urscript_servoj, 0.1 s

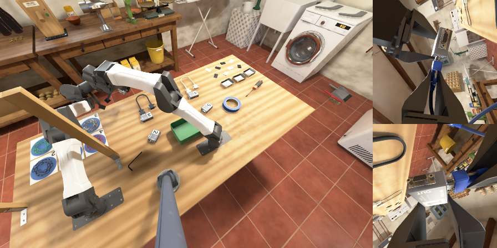R joints 43 52 35 70 153 96, 550 -20 162, 74 -53 -42, 68 57 47, 44. L joints 8 67 60 -80 15 98, 575 46 168, 5 -98 18, 57 -12 -81, 14. Camera -100 -34 630, 46 -26 -85, -49 -87 0
servoj([0.7557, 0.9162, 0.6126, 1.2214, 2.6738, 1.6769]) # right
rq_move(105) # right
servoj([0.1462, 1.1671, 1.0454, -1.4023, 0.2686, 1.7120]) # left
rq_move(209) # left

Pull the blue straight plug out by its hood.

servoj([0.7641, 0.9238, 0.5875, 1.2592, 2.6879, 1.7011]) # right
rq_move(121) # right
servoj([0.1462, 1.1647, 1.0488, -1.4409, 0.2687, 1.7399]) # left
rq_move(224) # left
